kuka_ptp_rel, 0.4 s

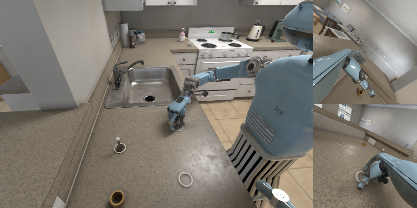R joints 14 60 -17 127 68 -49 13, 432 -114 15, -13 25 -96, 79 61 6, 31, tips 17 50 128, 16 125 127, 7 69 82, -9 63 71, -21 60 63. L joints -19 73 46 125 77 -36 97, 483 357 328, 49 -86 -16, -87 -50 5, 108, tips 16 -23 126, 25 -155 127, 7 -155 127, -11 -156 122, -28 -156 103. Torso joints 400. Camera 595 399 557, -7 -79 -60, -100 9 0

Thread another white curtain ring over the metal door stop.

R: PTP_REL {A1 -0.06, A2 0.06, A3 0.00, A4 -0.03, A5 0.10, A6 0.06, A7 -0.12}
R: GRIP(11.4)
R: SET_thumb({thumb_x -0.2, thumb_y 1.1, thumb_z 0.0})
R: SET_index({index_x 0.0, index_y -6.0, index_z 0.0})
L: PTP_REL {A1 0.07, A2 0.05, A3 -0.09, A4 -0.08, A5 -0.05, A6 0.02, A7 0.04}
